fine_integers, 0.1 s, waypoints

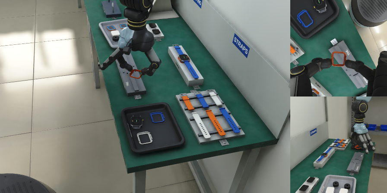R 654 -80 82, 0 -1 -100, -58 82 -1, 34, tips 0 -30 158, 30 119 162, 0 27 160, -30 114 166. Camera 183 -830 712, 43 63 -64, 84 -55 2
65425,-7992,8250,-9535,29919,-117,3363,0,-2987,15784,3034,11883,16223,0,2706,16007,-3034,11416,16573

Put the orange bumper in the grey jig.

67122,-1056,7727,-15603,27231,-106,2985,0,-2884,15744,3034,11916,16164,0,2481,15933,-3034,11407,16580
